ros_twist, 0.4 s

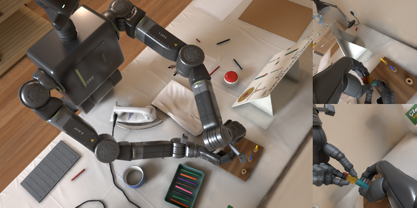R 604 156 80, 41 91 0, 91 -41 0, 11, tips 15 33 124, 24 58 125, 6 59 125, -10 42 56, -22 41 51. L 604 161 130, -5 0 -100, -12 -99 0, 15, tips 15 -31 125, 24 -63 125, 6 -60 125, -10 -43 56, -22 -42 51. Base. Camera 794 -282 1270, -41 29 -86, 75 65 -14

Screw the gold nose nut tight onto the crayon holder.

right_twist: {linear: {x: 0.000, y: 0.000, z: 0.000}, angular: {x: 0.00, y: 0.00, z: 0.00}}
right_gripper: {position: 0.000}
right_thumb: {thumb_x: 0.000, thumb_y: 0.000, thumb_z: 0.000}
right_index: {index_x: 0.000, index_y: 0.000, index_z: 0.000}
right_middle: {middle_x: 0.000, middle_y: 0.000, middle_z: 0.000}
right_ring: {ring_x: -0.002, ring_y: 0.003, ring_z: -0.002}
right_little: {little_x: 0.000, little_y: 0.000, little_z: 0.000}
left_twist: {linear: {x: 0.001, y: -0.001, z: 0.002}, angular: {x: 0.00, y: 0.00, z: -0.62}}
left_gripper: {position: 0.001}
left_thumb: {thumb_x: 0.000, thumb_y: 0.000, thumb_z: 0.000}
left_index: {index_x: 0.000, index_y: 0.002, index_z: -0.003}
left_middle: {middle_x: 0.000, middle_y: 0.000, middle_z: 0.000}
left_ring: {ring_x: 0.000, ring_y: 0.000, ring_z: 0.000}
left_little: {little_x: 0.000, little_y: 0.000, little_z: 0.000}
cmd_vel: {linear: {x: 0.000, y: 0.000}, angular: {z: 0.000}}
